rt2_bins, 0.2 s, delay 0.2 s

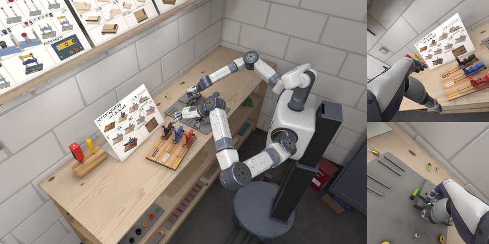R 695 -260 50, 0 0 -100, 97 -26 0, 11, tips 15 28 124, 15 65 126, 6 43 74, -10 40 66, -22 39 60. L 540 249 338, 17 0 -99, -99 0 -17, 96, tips 15 12 123, 21 -106 124, 4 -106 125, -13 -107 122, -28 -104 102. Base. Camera 216 1124 1253, 26 -67 -70, -93 -36 -1

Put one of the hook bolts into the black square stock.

0 128 128 128 128 128 128 248 128 128 128 128 126 128 128 128 128 128 128 128 128 128 128 128 128 128 128 128 128 0 128 128 128 128 128 128 128 128 128 128 128 128 128 128 128 128 128 128
